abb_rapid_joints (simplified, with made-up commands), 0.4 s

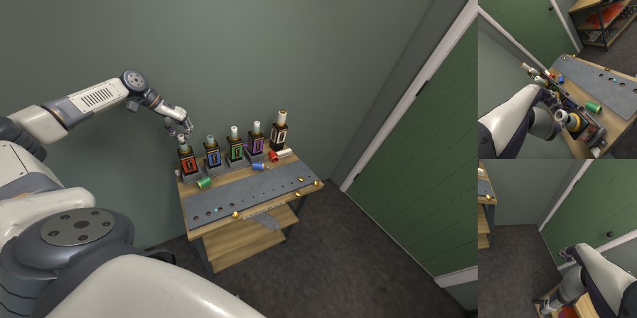R joints -1 142 -33 122 -31 7 162, 427 -456 270, 0 0 -100, 100 0 0, 96, tips 15 -12 123, 21 106 124, 4 106 125, -13 107 122, -28 104 102. L joints 55 91 -53 86 122 -72 -60, 457 521 248, 0 0 -100, -64 77 0, 18, tips 15 -29 124, 24 -63 125, 6 -61 125, -10 -42 56, -22 -42 51. Torso joints 727. Base. Head 32 44. Camera 119 43 642, 61 38 -69, 53 -85 0
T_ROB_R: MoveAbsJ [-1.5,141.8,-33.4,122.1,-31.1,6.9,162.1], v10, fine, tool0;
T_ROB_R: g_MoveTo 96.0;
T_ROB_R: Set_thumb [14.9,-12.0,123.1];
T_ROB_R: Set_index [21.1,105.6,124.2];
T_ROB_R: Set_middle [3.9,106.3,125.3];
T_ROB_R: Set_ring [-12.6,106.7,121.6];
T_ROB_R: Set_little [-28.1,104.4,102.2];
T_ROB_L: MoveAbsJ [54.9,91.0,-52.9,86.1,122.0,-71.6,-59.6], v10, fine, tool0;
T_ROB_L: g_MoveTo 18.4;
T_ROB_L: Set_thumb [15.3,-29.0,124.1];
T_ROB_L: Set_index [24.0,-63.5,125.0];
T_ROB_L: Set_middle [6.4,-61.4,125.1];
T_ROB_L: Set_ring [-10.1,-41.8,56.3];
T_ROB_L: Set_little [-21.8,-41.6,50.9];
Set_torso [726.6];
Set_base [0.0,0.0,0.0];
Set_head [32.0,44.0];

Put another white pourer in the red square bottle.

T_ROB_R: MoveAbsJ [-1.4,141.8,-33.5,122.1,-31.2,6.9,162.1], v10, fine, tool0;
T_ROB_L: MoveAbsJ [53.7,90.5,-53.8,85.1,122.3,-70.0,-61.2], v40, fine, tool0;
T_ROB_L: g_MoveTo 3.4;
T_ROB_L: Set_thumb [16.2,-39.7,121.3];
T_ROB_L: Set_index [22.9,-57.7,123.4];
T_ROB_L: Set_middle [6.2,-55.5,122.9];
T_ROB_L: Set_ring [-10.5,-41.3,56.8];
T_ROB_L: Set_little [-21.1,-40.8,51.7];
Set_base [0.0,0.1,0.0];
